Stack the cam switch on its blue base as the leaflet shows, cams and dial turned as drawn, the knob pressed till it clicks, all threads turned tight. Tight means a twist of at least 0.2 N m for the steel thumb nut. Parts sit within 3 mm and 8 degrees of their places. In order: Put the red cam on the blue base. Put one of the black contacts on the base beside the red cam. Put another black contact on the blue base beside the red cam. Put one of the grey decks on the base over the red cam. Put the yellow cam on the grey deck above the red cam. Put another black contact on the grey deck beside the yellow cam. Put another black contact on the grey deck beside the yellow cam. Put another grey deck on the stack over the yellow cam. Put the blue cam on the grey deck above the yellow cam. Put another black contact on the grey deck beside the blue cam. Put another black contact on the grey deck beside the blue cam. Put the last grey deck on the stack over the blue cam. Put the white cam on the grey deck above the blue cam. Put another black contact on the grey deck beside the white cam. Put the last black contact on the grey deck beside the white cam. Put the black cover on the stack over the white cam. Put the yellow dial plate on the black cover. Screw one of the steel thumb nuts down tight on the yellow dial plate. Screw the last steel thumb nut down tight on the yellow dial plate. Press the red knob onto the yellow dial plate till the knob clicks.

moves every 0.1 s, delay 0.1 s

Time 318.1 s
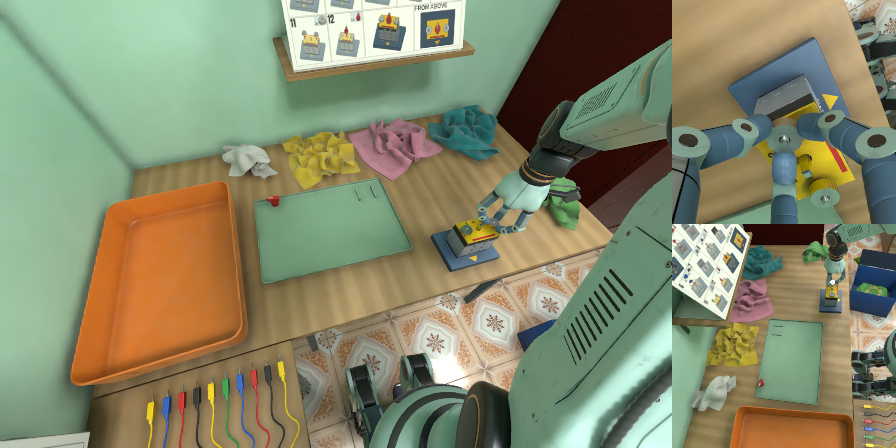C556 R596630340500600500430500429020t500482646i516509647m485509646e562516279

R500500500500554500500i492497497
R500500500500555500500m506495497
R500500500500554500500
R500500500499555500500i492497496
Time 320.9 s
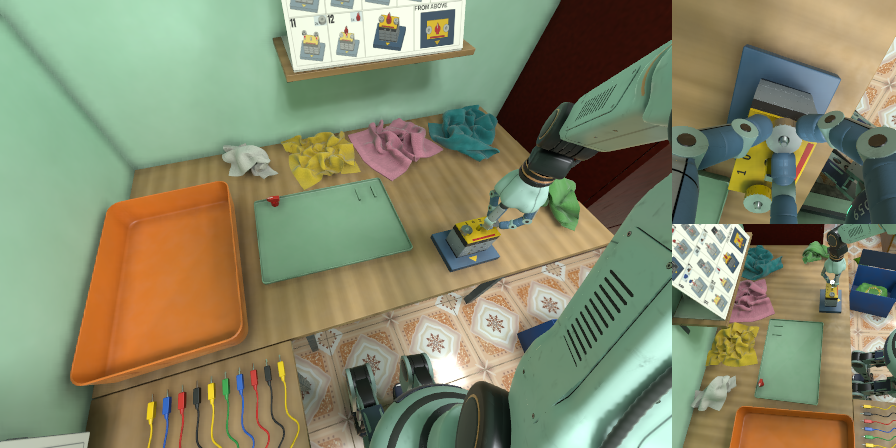C556 R596631340500600501507501400020t500482646i516509646m484509646e562516278

Ri497499499m503497498
R500497500500497500500t500501499i499500499m501499499
R501494500500491500500t500499500i501501500m499500500
R500495500500473500500t500498500i502501500m499501500
R500499500500455500500i501501500
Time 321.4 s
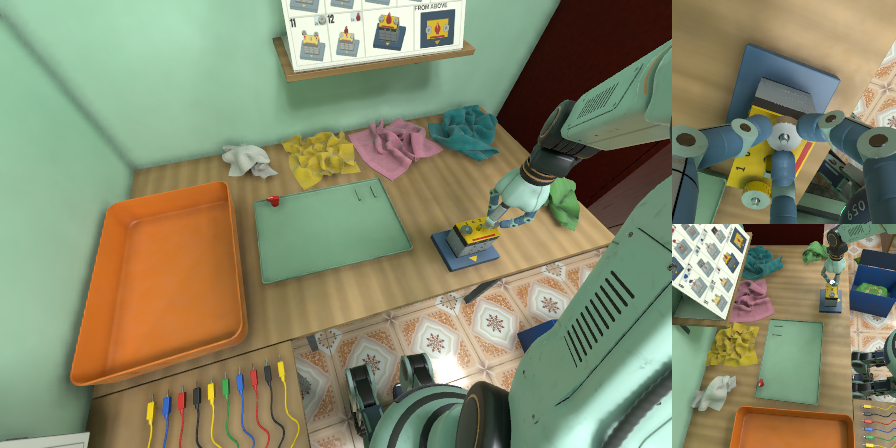C556 R596629340500600501513501401020t500482646i516509646m484509646e562516278

R500500500500447500500t500498500i501501500m498502500
R500500500500445500500t500498500i501501500
R500500500500444500500
R500500500500445500500
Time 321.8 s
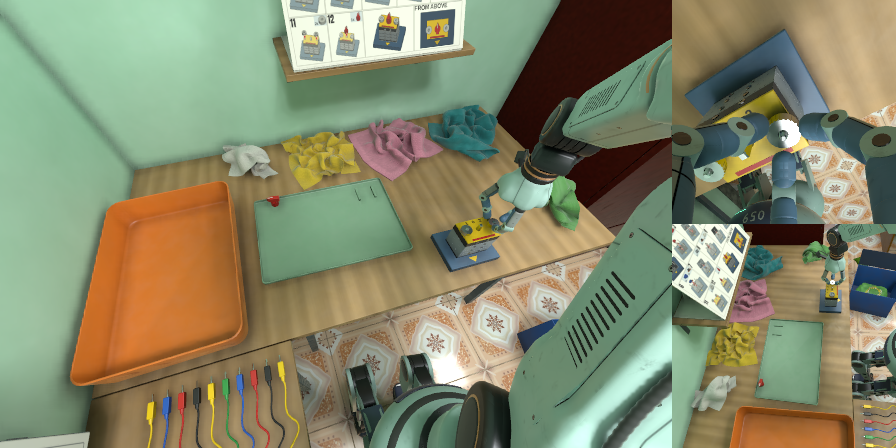C556 R596629340500600501578500437025t500479646i518511646m482510646e562516278

R500500500500446500500
R500500500500445500500
R500500500501444500500
R500500500501445500500
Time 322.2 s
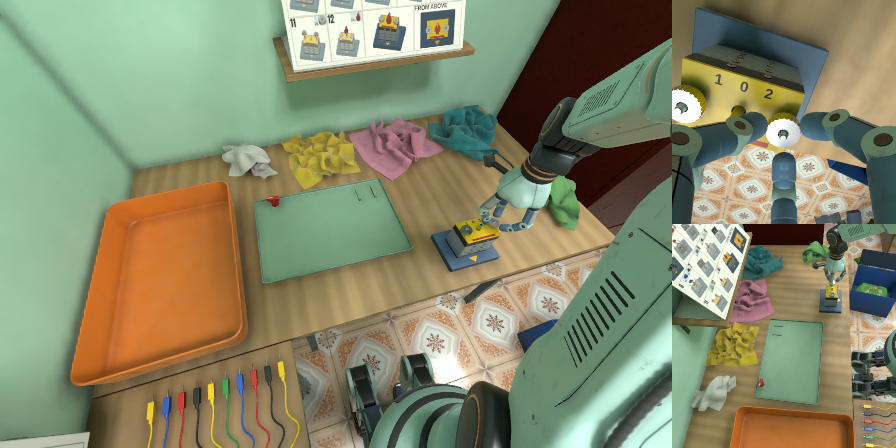C556 R596629340500600501599500516027t500478646i518511646m481511646e562516278

R500500500500445500500
R500500500500444500500
R500500500500445500500
R501500500500445500500
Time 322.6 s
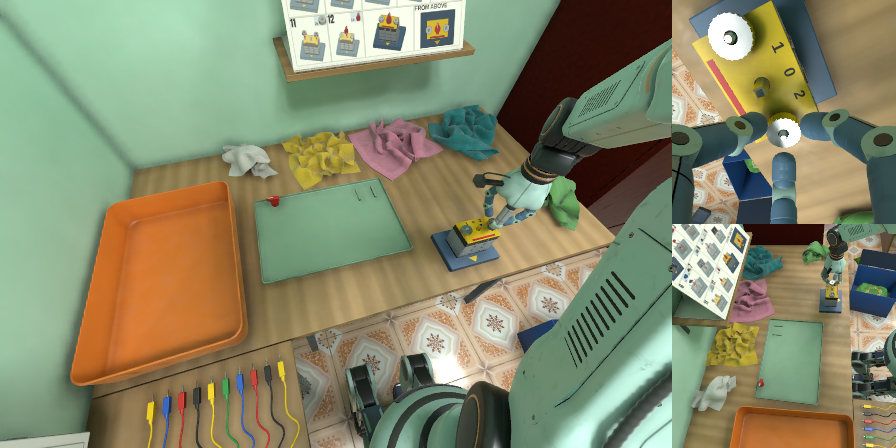C556 R596629340500600501554499584027t500478646i518511646m481511646e562516278

R500500500500445500500
R500501500500444500500
R500500500500445500500
R500500500500445500500
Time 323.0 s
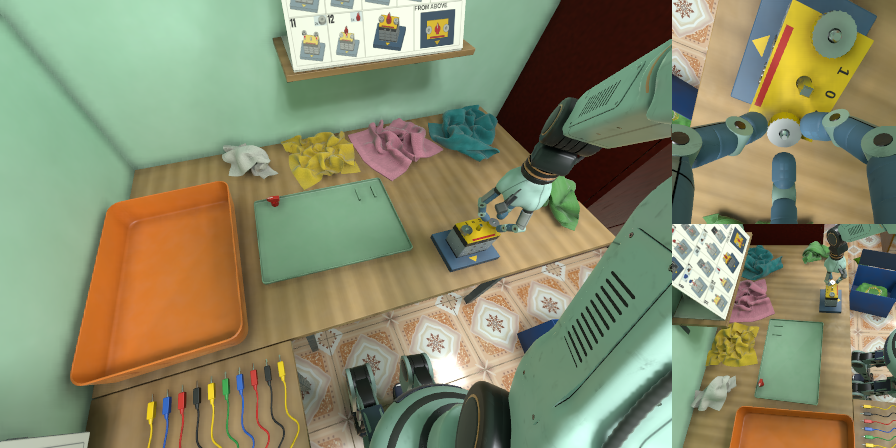C556 R596629340500600501474499596027t500478646i518511646m481511646e562516278

R500500500501445500500
R500500500501445500500
R500500500500445499500
R500500500500446499500
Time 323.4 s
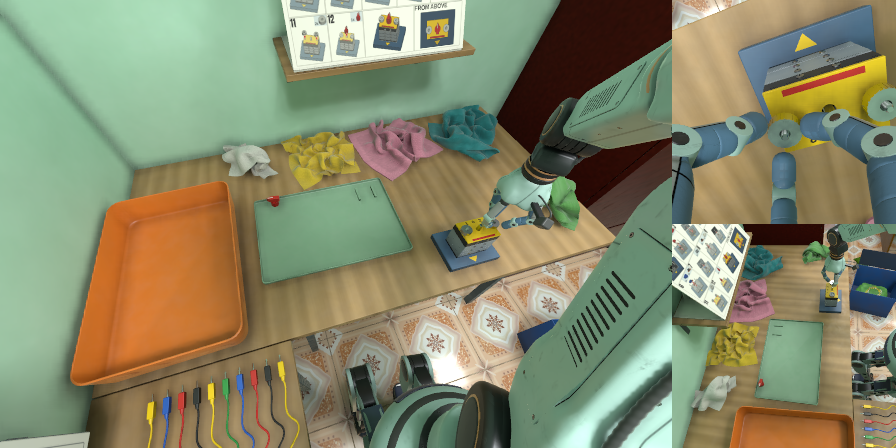C556 R596629340500600501410499544027t500478646i518511646m481511646e562516278

R500500500500444500500
R500500500500445500500
R500503500500444500500
R500505500500450500500t500504500i497498500m504498500
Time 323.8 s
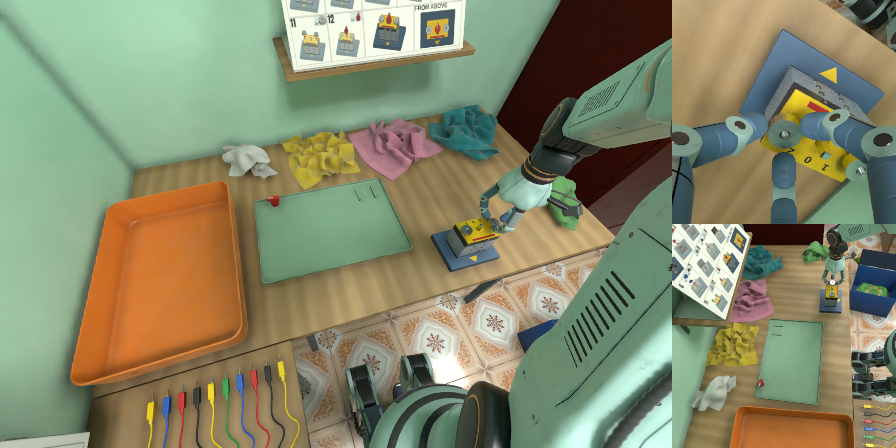C556 R596629340500600501407501463027t500478646i518511646m481511646e562516278

R500503500501471500500
R500501500501492500500t500504500i497498500m504498500
R500500500500503500500t500500499i498499499m502499499
R500500500500509500500t500503498i494496497m506496497
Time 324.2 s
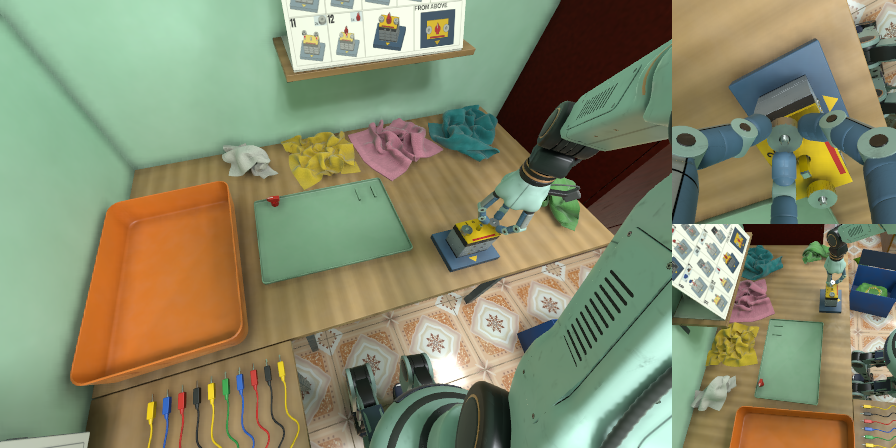C556 R596630340500600501434501425022t500482646i517510647m484510647e562516278

R500501500500527500500t500505498i493496496m508495496
R500501500500547500500
R500500500500556500500i493497497
R500500500499559500500
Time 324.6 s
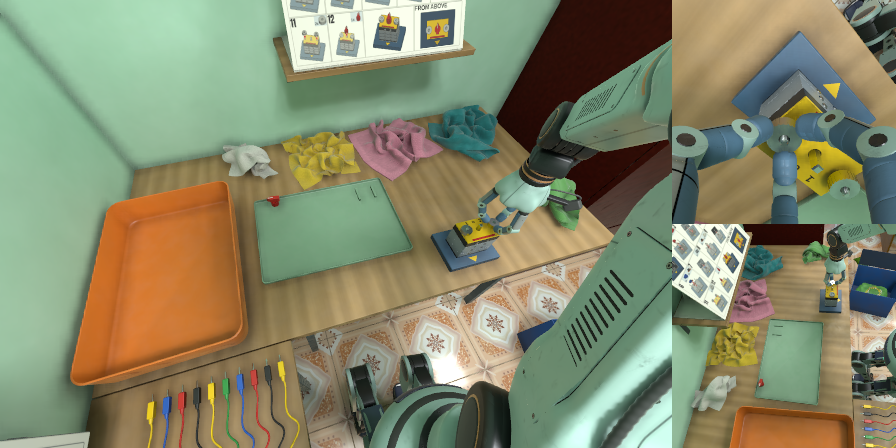C556 R596631340500600501410501457019t500483646i516509646m485510646e562516279

R500500500499559500500
R501500501500558500500i492498497
R501500500500558500500
R500500500500558500500
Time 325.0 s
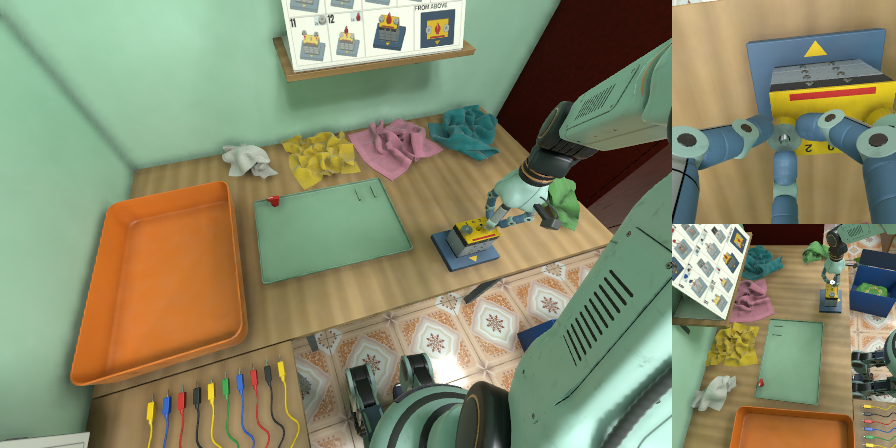C556 R596630340501600501410500544019t500483646i517509646m485510646e562516279

R500501501500559500500
R501500500500558500500
R501500500500558501500
R501500500500559501500
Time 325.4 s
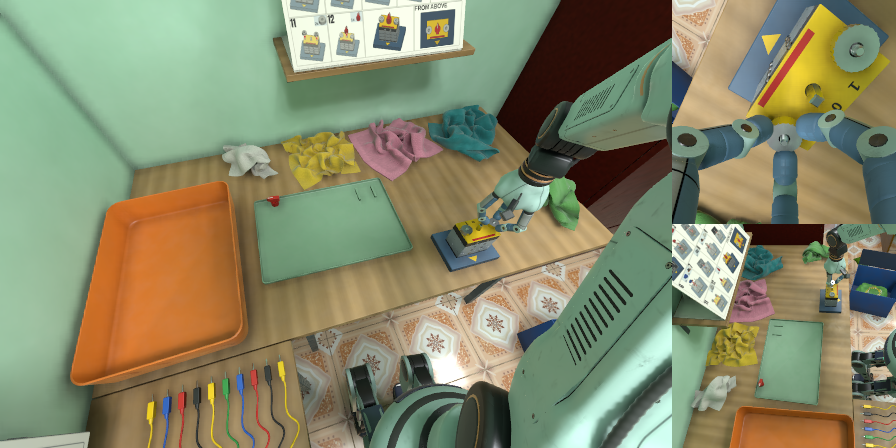C556 R596630340501600501477500597019t500483646i516509646m485510646e562516279

R501500500500558500500
R500500501500558500500m505494497
R500500500500559500500
R501501500500558500500
